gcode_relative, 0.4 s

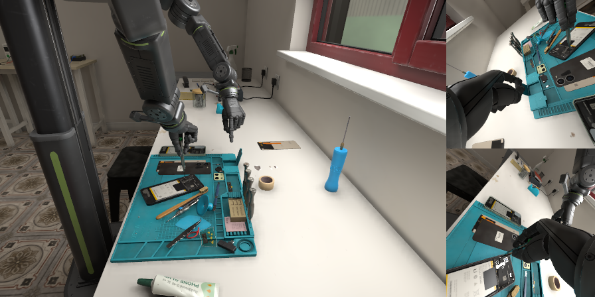R 248 -230 851, 2 2 -100, 51 86 3, 2, tips 13 31 105, 20 46 105, 5 46 105, -8 34 52, -18 34 47. L 421 -119 842, -6 0 -100, -13 99 1, 0, tips 28 -65 79, 24 -89 104, 5 -33 54, -8 -32 49, -18 -31 46. Base. Camera 189 -866 1180, 24 86 -45, 96 -26 2

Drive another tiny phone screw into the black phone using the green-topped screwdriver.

T1 G91 G1 X0.0 Y1.2 Z0.0 A0.1 B-0.3 C-16.2 S0.0
